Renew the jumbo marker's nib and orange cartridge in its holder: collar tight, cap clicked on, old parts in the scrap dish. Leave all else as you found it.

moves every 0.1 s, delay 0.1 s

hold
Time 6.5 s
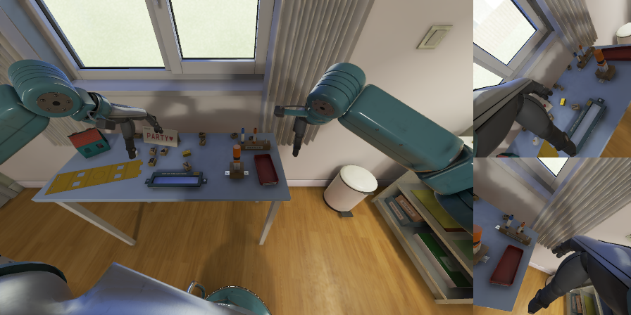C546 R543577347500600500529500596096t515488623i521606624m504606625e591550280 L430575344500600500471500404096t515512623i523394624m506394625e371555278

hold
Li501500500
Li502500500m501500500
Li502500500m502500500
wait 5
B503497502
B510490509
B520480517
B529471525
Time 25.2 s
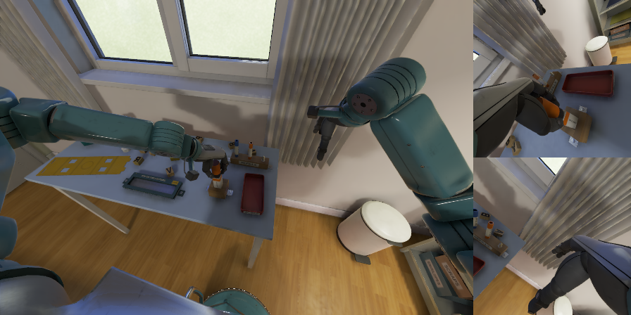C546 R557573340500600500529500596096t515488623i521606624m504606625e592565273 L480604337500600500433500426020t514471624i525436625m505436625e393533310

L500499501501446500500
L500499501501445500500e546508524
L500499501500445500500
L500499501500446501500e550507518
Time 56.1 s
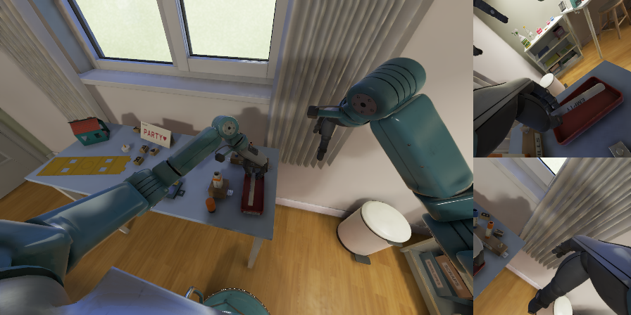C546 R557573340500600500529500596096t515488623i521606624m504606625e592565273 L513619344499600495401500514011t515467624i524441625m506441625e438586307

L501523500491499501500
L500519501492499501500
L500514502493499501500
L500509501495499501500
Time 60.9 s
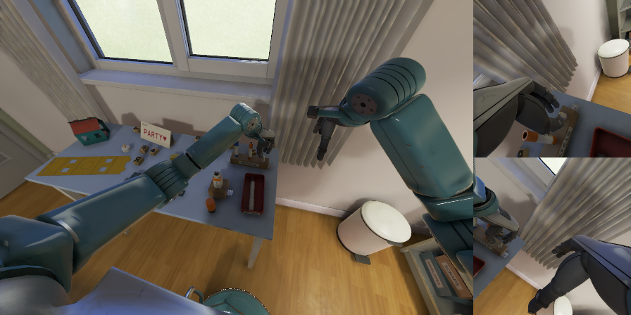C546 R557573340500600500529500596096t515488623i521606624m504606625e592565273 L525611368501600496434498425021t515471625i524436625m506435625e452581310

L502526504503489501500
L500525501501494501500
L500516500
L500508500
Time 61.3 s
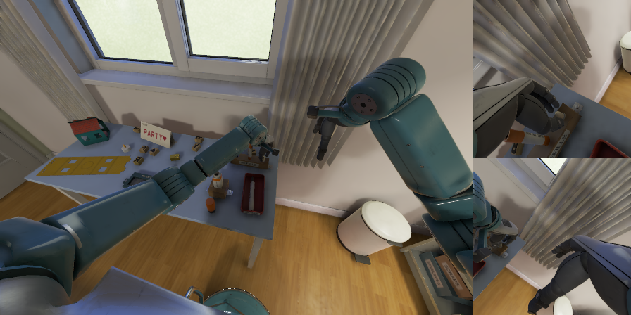C546 R557573340500600500529500596096t515488623i521606624m504606625e592565273 L526620371500600500448500415021t515471625i524436625m506435625e456583307

hold
L500501500
hold
hold
Lt500494500i500506500m500505500
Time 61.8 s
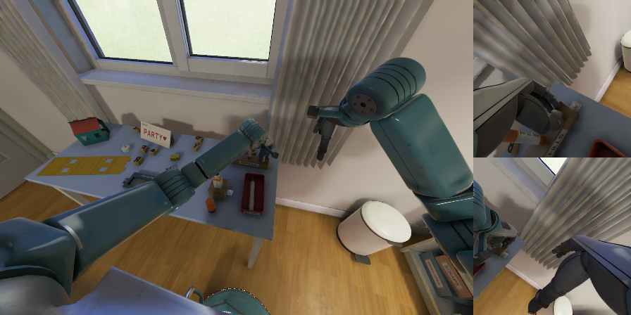C546 R557573340500600500529500596096t515488623i521606624m504606625e592565273 L526622371500600500448500415021t515471625i524436625m506435625e456584306

L500499500500501500500
Li500506500m500505500
Lt500495500i499506500m500505500
L500500500500499500500t500495500i500506500m500505500
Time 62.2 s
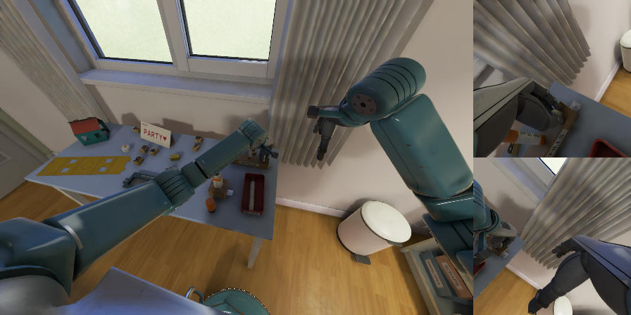C546 R557573340500600500529500596096t515488623i521606624m504606625e592565273 L526622370500600500447500415009t515466625i524442626m506441625e456584307

Lt500497500m500505500
Lt500500499i500501499m500505500
Lt500498499i499502499m500503500
L500498499t501491498i498505499m500501499
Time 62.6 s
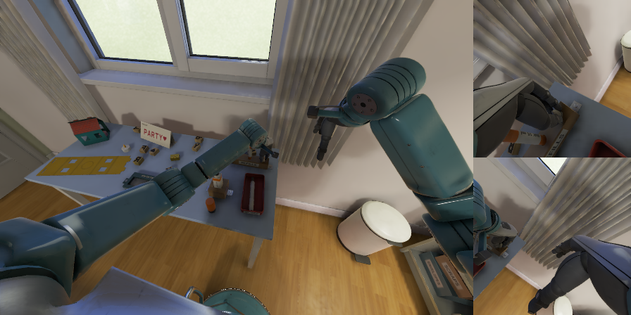C546 R557573340500600500529500596096t515488623i521606624m504606625e592565273 L526621371500600500448500415005t515466625i525445626m506446626e456584307

L500494499t502486496i498508498m500502498
L500485500
L500475501t501489497
L500463500
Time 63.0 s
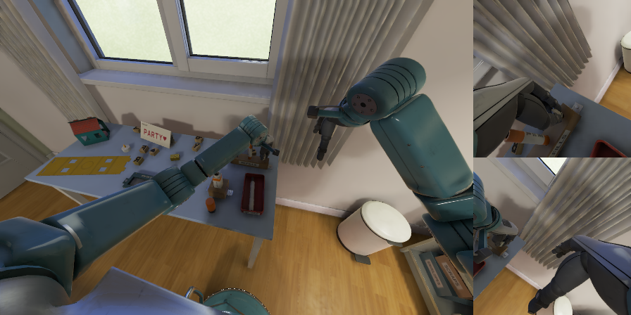C546 R557573340500600500529500596096t515488623i521606624m504606625e592565273 L526617370500600500448500415002t515463624i524445627m506446625e456583307

L500455500t502490497
L500451500
L496452501
L482463504
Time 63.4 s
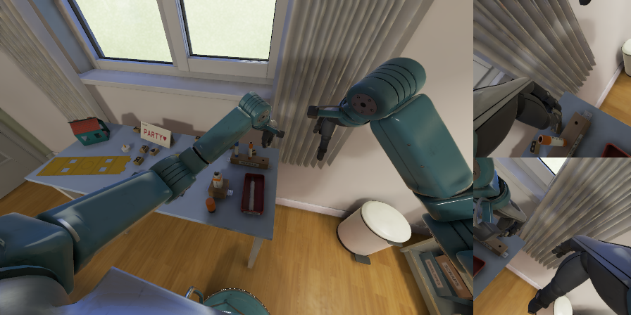C546 R557573340500600500529500596096t515488623i521606624m504606625e592565273 L526598370500600500448500415002t514463625i524445626m506446625e457577311

L469477508500499500500e476494510
L466495508e469499508
L472508506500500500500e473503502
L485512503e484506498
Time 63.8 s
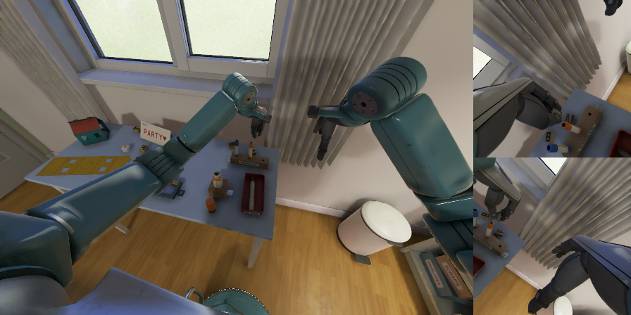C546 R557573340500600500529500596096t515488623i521606624m504606625e592565273 L514591373500600500449500414002t514463625i524445626m506446625e449573315

L495510501
hold
L500502501
hold
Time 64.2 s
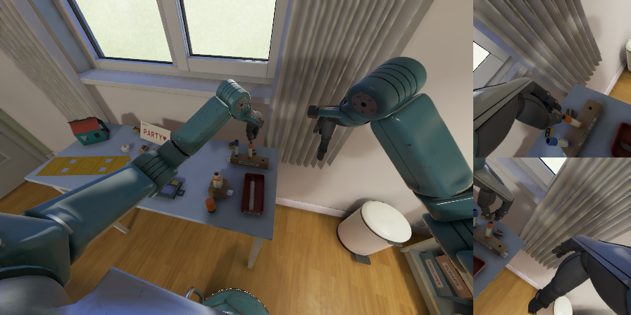C546 R557573340500600500529500596096t515488623i521606624m504606625e592565273 L512594374500600500448500414002t514463625i524445626m506446625e445576314

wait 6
L500501500500500499500
L500502500499500498500
L499504500499500497500
L499506500499500497500
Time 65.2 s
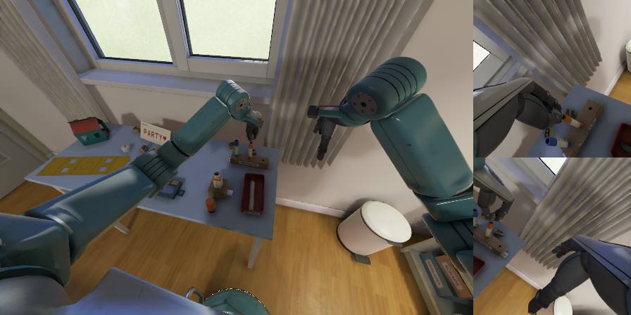C546 R557573340500600500529500596096t515488623i521606624m504606625e592565273 L512595374501600500448500414002t514463625i524445626m506446625e445576314

L500508500
L500509500
L500508500
L500508499
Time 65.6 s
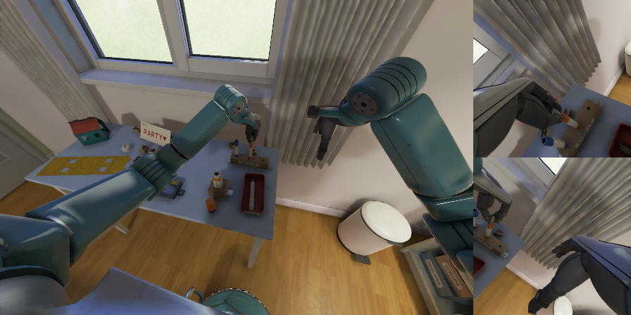C546 R557573340500600500529500596096t515488623i521606624m504606625e592565273 L512597374504600499448501414002t514463625i524445626m506446625e444578313

L499508499t503489497i498509497m500504498
L499508499t503487496i498510496
L499508499t503486495m499505498
L499508499
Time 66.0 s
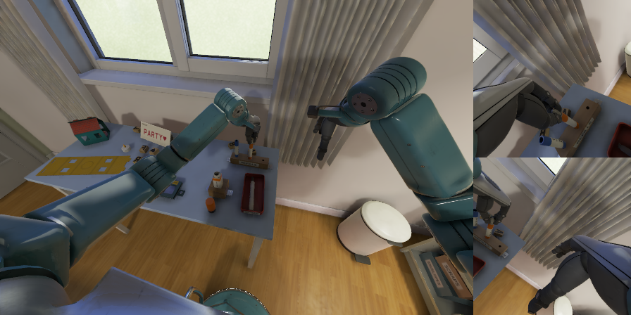C546 R557573340500600500529500596096t515488623i521606624m504606625e592565274 L512599374505600499448502414002t515463625i525446626m507446625e443579313

hold
L499508500i497508497m500503499
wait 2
L500506499
L500504500
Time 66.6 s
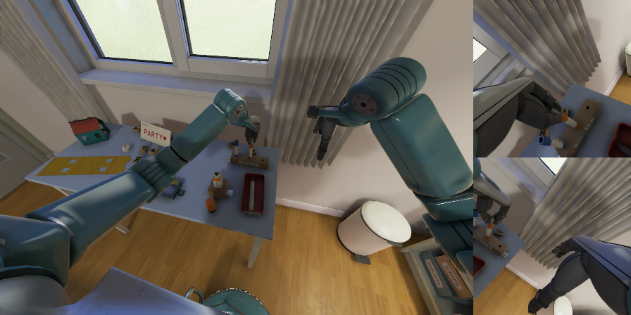C546 R557573340500600500529500596096t515488623i521606624m504606625e592565274 L512599374505600500448502414001t514463624i525446626m506447624e443579313

L500500500499500500500
L500495500
L500491500
L500489500t503490497i498508497m500501499
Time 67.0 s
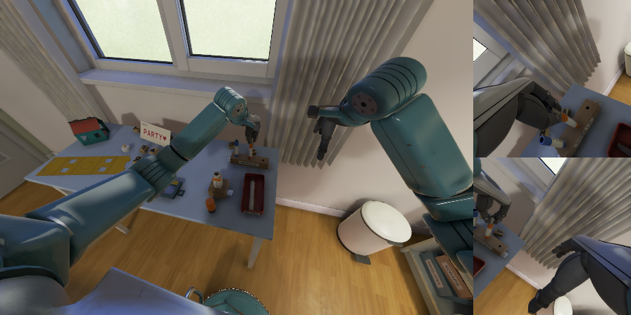C546 R557573340500600500529500596096t515488623i521606624m504606625e592565273 L512598373505600499448501414001t514463624i525445626m506447625e443578313

L500491500
L500494500m500502499
hold
hold
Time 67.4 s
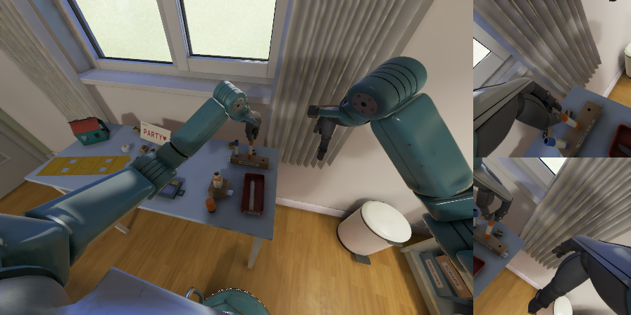C546 R557573340500600500529500596096t515488623i521606624m504606625e592565273 L512595373505600499448501414002t514463624i525446626m506446625e444577314

hold
L500495501500501500500t503489497
L500488500500503500500i497509497m500503499
L499478499500506500500
L498470498500508500500
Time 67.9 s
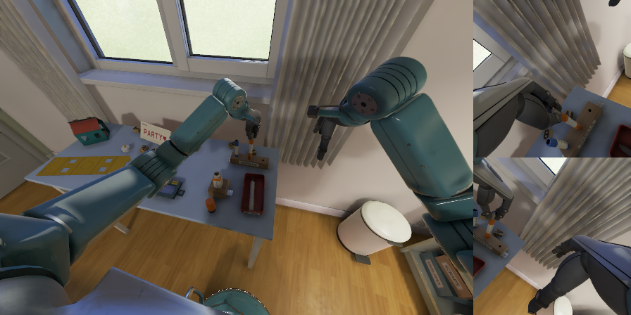C546 R557573340500600500529500596096t515488623i521606624m504606625e592565273 L512591373505600498446501416002t514463625i525445626m506446625e444574315

L492468492500512500500t504488496
L485470484500515500500
L480475478500517500500t504487496i497510496m500504498
L478478476500518500500t504486496
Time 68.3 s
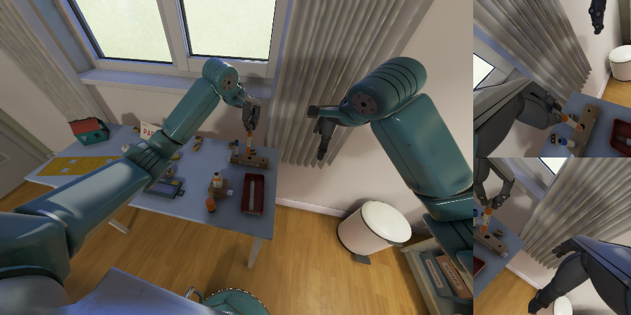C546 R557573340500600500529500596096t515488623i521606624m504606625e592565273 L508580370504600498433502425002t515463625i525445626m506446625e441571317

L478480475499519500500
L477480474499519501500
L477482474499519501500i497511496m499504498
L477485474499518500500e477493500
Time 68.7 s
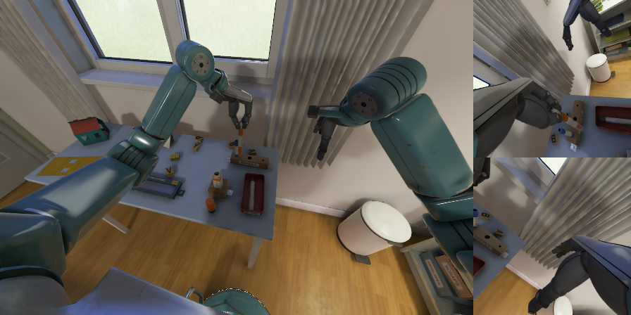C546 R557573340500600500529500596096t515488623i521606624m504606625e592565273 L499571359504600497416502446002t515462625i525445626m507446625e433570318

L477489474499518500500e469490499
L476491474499518500500e466488498
L477495473499519500500e468491495
L477500474499519500500e469493493
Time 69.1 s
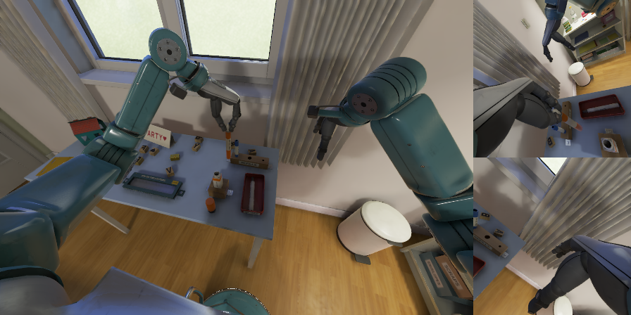C546 R557573340500600500529500596096t515488623i521606624m504606625e592565273 L489565348502600497405501470001t515462625i525445626m506446625e421566317

L480505477499517500500e475498492
L485509482499514500500
L492511490499510500500
L496510496499506500500
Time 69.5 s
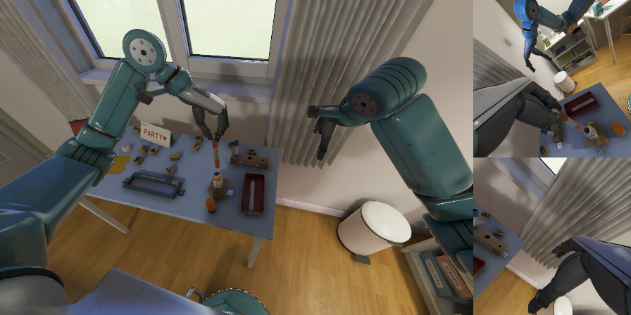C546 R557573340500600500529500596096t515488623i521606624m504606625e592565273 L480567338501600496400501496001t515462625i525445626m506446625e410566313

L499506499499503500500
hold
hold
hold
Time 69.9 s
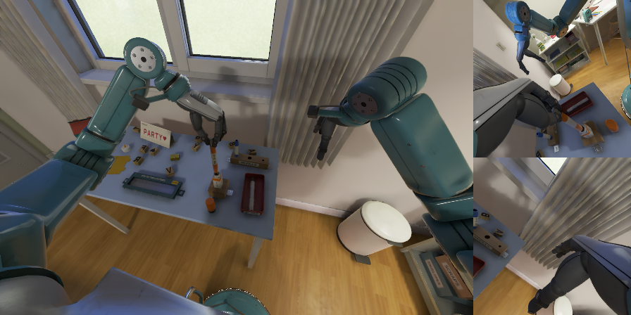C546 R557573340500600500529500596096t515488623i521606624m504606625e592565273 L480569338501600495400501500001t515462625i525445626m506446625e410567313

L501502500
L501503500
L501506500
L501507500
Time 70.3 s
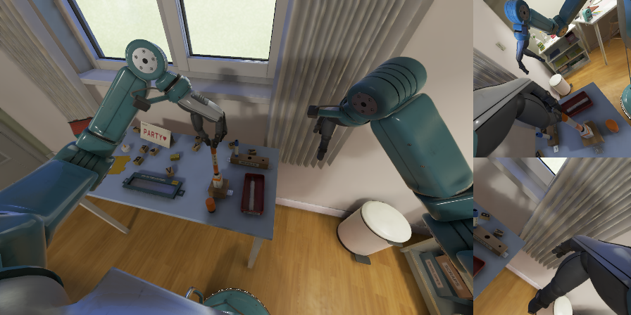C546 R557573340500600500529500596096t515488623i521606624m504606625e592565273 L480570338501600495400501500001t515462625i525445626m506446625e410567313

L500508500t503487495i497512495m500503499
L500506500
L500504500
L500503500
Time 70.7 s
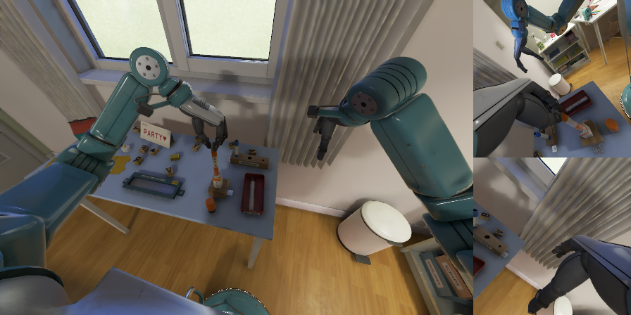C546 R557573340500600500529500596096t515488623i521606624m504606625e592565273 L480573338501600495400501500001t514462624i526446626m506446625e409569312

L500502500
hold
hold
L500504500
L500510500
